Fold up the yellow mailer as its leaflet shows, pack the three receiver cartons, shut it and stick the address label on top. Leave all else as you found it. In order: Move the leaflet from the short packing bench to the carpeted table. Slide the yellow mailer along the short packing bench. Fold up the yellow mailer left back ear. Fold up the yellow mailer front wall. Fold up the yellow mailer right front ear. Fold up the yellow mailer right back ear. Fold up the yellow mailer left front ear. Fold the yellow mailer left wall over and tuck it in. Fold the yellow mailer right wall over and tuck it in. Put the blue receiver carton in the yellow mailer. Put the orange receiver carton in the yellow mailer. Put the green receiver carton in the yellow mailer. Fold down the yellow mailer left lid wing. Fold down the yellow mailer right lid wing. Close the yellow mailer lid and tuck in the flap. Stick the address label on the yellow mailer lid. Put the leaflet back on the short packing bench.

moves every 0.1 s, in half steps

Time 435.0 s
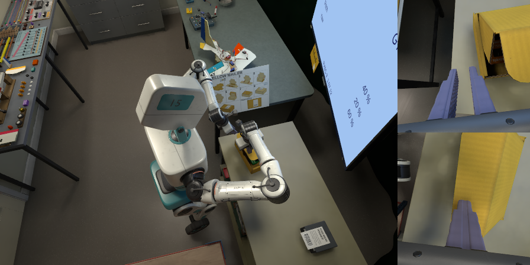C559 R552784382513599505591486539000e557703306 L537799426541590517539500408020e484726484

L567494536491500520500
L581490537493500517503
L585490535493500517500
L582492531493500517511
L574498520494500515500
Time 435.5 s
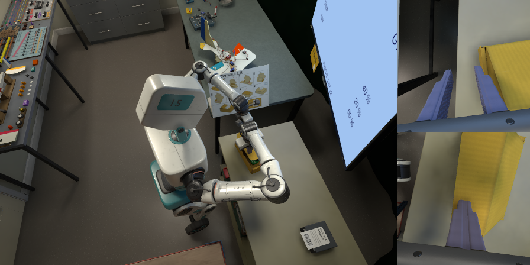C559 R552784382513599505591486539000e557703306 L557797436523597510539500408040e488727481

L569504503496500511526
L572512482495500509500
L577518465497500509528
L572524456497500509500
L561526449497500509525
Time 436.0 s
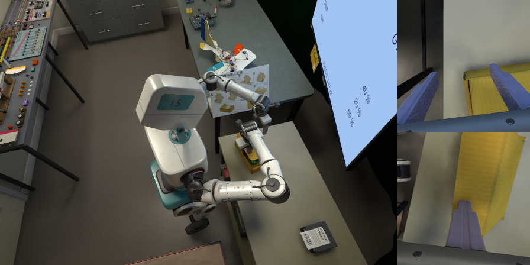C559 R552784382513599505591486539000e557703306 L577801430512599505539500408089e503731463

L545532440495500509500
L530534434495500509500
L513524455499500506500
hold
hold
